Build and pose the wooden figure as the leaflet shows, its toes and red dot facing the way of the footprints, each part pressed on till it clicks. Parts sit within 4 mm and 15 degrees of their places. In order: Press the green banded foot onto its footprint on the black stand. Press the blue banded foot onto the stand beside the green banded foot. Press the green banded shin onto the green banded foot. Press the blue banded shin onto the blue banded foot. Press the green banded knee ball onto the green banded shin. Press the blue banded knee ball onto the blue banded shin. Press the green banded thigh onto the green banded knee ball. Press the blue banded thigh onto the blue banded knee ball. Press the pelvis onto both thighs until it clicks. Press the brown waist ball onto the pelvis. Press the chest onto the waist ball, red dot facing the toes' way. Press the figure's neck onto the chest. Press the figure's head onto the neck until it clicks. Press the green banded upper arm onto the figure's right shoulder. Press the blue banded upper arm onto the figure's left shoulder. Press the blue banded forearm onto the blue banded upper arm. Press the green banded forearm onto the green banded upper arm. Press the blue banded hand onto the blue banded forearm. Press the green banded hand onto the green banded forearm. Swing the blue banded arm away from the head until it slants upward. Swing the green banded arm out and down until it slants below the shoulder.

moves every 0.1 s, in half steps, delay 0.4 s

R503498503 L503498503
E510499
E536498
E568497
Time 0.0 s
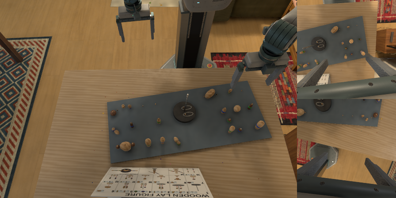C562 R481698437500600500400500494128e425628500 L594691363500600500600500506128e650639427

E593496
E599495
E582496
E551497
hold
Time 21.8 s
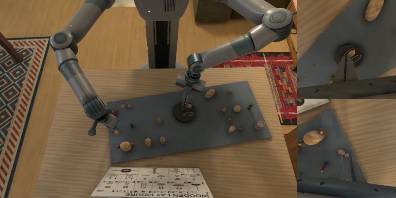C562 R444759349504599510411499546026e402681418 L537758377488596476590500456005e621661413

R500504502 L500500502
R500516502 L498502502
R500526502 L498506500
R500530502500502500500 L500510500
R500526502 L500512502
R500518502 L500514502
R500510502 L500514502
L500518502
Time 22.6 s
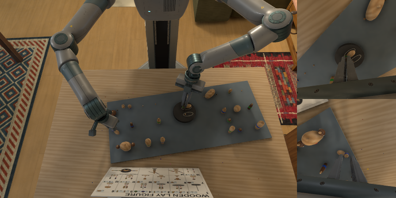C562 R444761349504599510411499546026e402682418 L537759377488596476590500456005e621662413

R500500502498500500474 L500518502e495510495
R500498502 L500522502e495510495
L500524502
hold
L500516502
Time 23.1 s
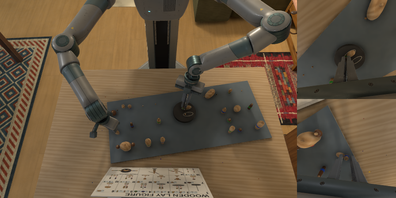C562 R444765349504599510411499546026e402684418 L537762377488596476590500456004e621664413

L501502504
L501496504
hold
L499494504
hold
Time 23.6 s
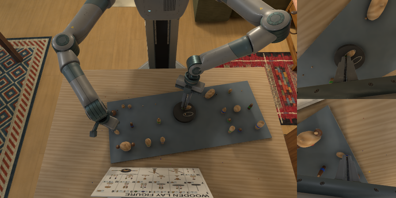C562 R444765349505600509411500546004e402684418 L537762377488596475590500456004e620664413

hold
hold
L500498502
hold
hold
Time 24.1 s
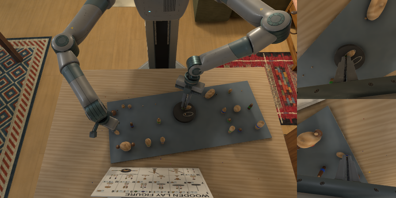C562 R444765349505599509411500546004e402684418 L537762377489597476590500456004e620663413

hold
L502498502500500500522
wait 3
R502494502 L499494504
R502486502 L501486504
R504474503 L505478505
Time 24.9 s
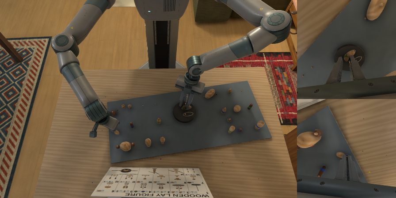C562 R444765349505599509411500546004e402684419 L537762377488597477590500456026e621663413

R506466501 L517476506
R519462496 L536474505500498500513
R540462489 L559474496502492500500
R567462484 L581472482502486500500
R595464482500498500500 L595468466504476499500
R617466483500494500500 L601466451504470499500e548484535
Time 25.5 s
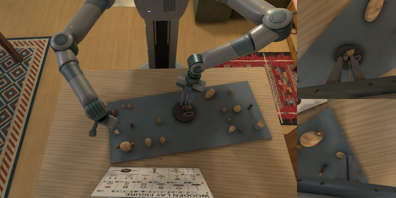C562 R444762349505600509411500546004e402682418 L538759377489597476590500456026e622662414

R627472488500484500500 L599464438506468499500e533482526
R630480495500474500500 L596464432504470499500
R629484501500466500500 L592464427504472499500
R630488507500462500500 L590468425504472497500
R629490513498460500500 L591470421504472499500
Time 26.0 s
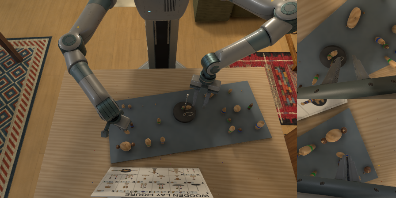C562 R458755346505599509411500546004e412679413 L554753372491597477594500467039e633659421

R628494521498462500500 L589476423504470499500
R628498527498462500500 L586484427504470499500
R627500533500462500500 L577492435504472499500
R626502539500462500500 L563502450502480498500
R623506546500460500500 L545508466500488498500e487510488
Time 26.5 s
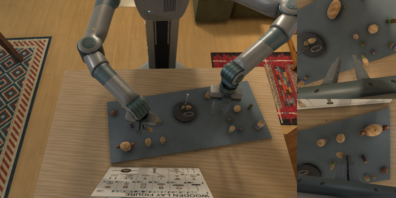C562 R489752346502599510402499521004e434678407 L576746355497598480599501489039e638657425

R618508552500458498500 L527514481
R613512559500458498500 L513512492
R603514562500460498500 L504508499
R587516560500468500500
R566518551500478500500
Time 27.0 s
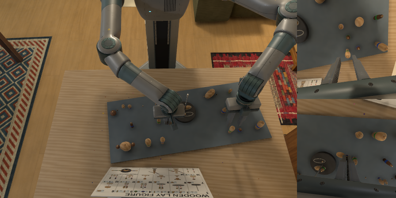C562 R516753352498599510400499492004e454678405 L590746343500599483600501505039e637659424

R545518540
R527518528 L498498502
R512514518500500498500
hold
hold
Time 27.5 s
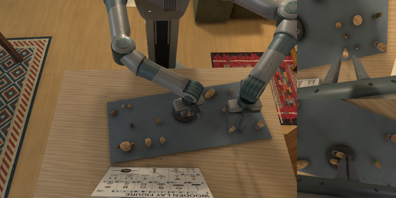C562 R536756364496599510405499469004e468680406 L592748342501598483600500506039e636660423

hold
hold
R498498502
hold
L496496503
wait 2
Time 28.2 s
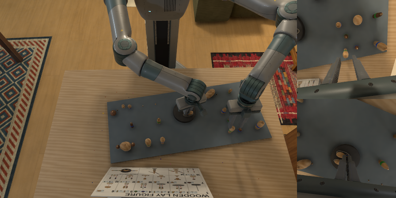C562 R538759366497599510405500468004e469682407 L592748342501598483600500506039e636660423

hold
R497500504 L496514501
R495502505 L494532501
R495506505 L494546501
R496510503 L496548501
R497512504 L498540502
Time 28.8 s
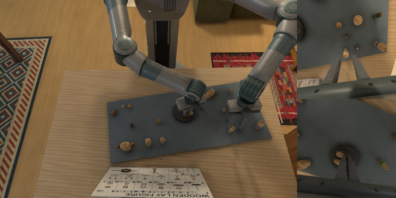C562 R538759366497599510405500468004e470682407 L591748342501598483600500506039e636660423

R497512504 L499532504
R497514504 L499518504
R497518504 L497510504500500500461
R497520504
R497524504
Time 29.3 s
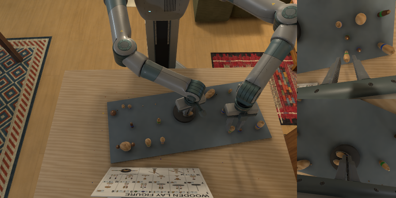C562 R538761367497599510405500468004e469683407 L591756342501598483600500506039e635664422

R497524504 L498502500
R497522504
R497508504
R497498504
R497494504
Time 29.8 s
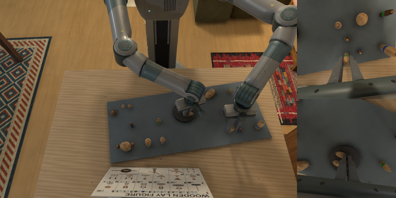C562 R538762366497599510405500468004e470684407 L591759342501598483600500506021e635666421

hold
hold
hold
hold
R497498504
